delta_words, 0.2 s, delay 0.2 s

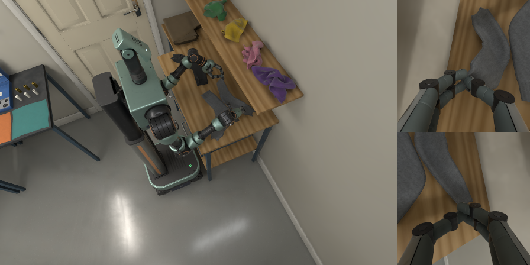R 178 1226 737, 42 70 58, 77 -61 17, 0, tips 0 -3 140, 12 -2 143, -12 5 147. L 71 1190 1000, 72 68 -11, -66 63 -41, 0, tips 0 8 145, 12 -3 146, -12 -3 147. Base. Camera 2148, -6 90 44, 100 6 0

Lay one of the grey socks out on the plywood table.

R right 25 down 23 away 24 tipnear 12 ccw 7 tipleft 2 open 51t500468504i500537505m500525500 L away 1 open 1t500479488i500517491m500517490 B500500500
